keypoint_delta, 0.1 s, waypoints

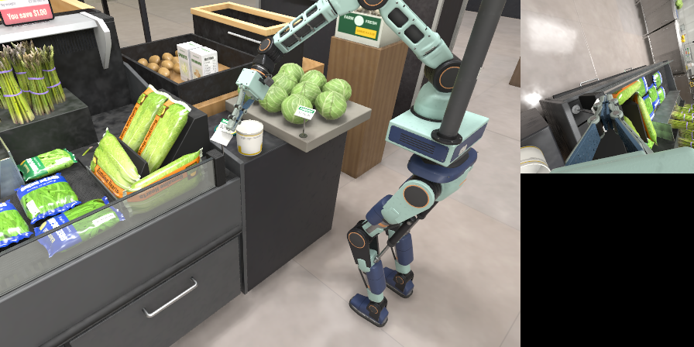R -90 566 1059, -46 69 -57, -53 -72 -45, 0. Camera 1584, 0 58 81, 100 0 0

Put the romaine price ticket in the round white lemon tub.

R526500544477500521459500544
